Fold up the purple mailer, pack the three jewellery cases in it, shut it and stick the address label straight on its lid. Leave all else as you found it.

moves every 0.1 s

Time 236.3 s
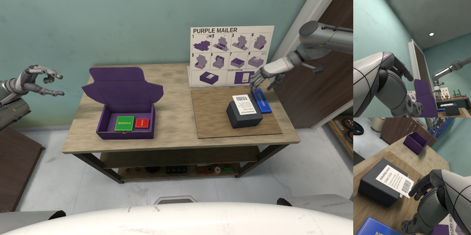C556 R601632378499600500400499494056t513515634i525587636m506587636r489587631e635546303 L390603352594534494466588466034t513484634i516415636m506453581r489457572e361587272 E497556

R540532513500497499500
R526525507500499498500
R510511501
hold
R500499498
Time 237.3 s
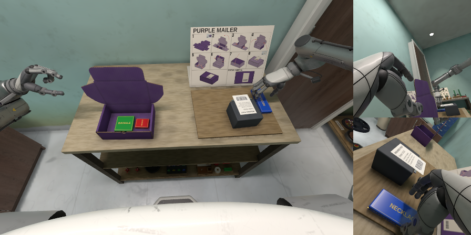C556 R610649381500600500400500491067t512510634i525592636m506592636r489593631e628558309 L390603352594534494466588466034t513484634i516415636m506453581r489457572e361587272 E497556

R502521498
R500517498
R500514498
R500512499
R500507499
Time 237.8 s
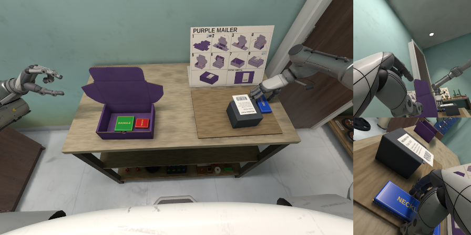C556 R610657381500600500400500491067t512509634i525592636m507592635r489593631e624565311 L390603352594534494466588466034t513484634i516415636m506453581r489457572e361587272 E497556

R500503498
hold
hold
Rt501504500i500498500m500497500r500497500
Rt501506500i500495500m500495500r500495500
Rr500495500
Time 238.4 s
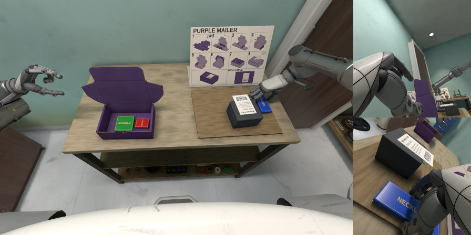C556 R610657381499600500400499491063t512512634i524592635m506591635r489591631e624566312 L390603352594534494466588466034t513484634i516415636m506453581r489457572e362587272 E497556

Rt501505500i500495500m500495500r500495500
Rt501505500r500495500
Rm500495500r500495500
Ri500495500r500495500
Rm500495500r500495500
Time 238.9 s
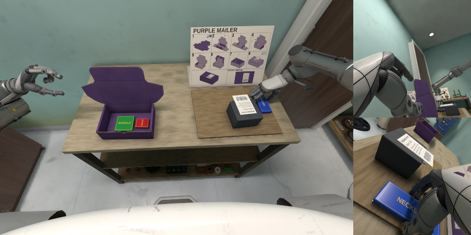C556 R610657381499600500400499491061t512512634i525590635m506589635r489582631e624566312 L390603352594534494466588466034t513484634i516415636m506453581r489457572e362587272 E497556

Rm500495500r500495500
Rt500501500i500495500m500495500r500499500
Rm500495500r500501500
hold
Rt500501500i500495500m500495500
Rm500495500
hold
Ri500495500m500495500
Ri500495500
hold
Ri500495500m500494500
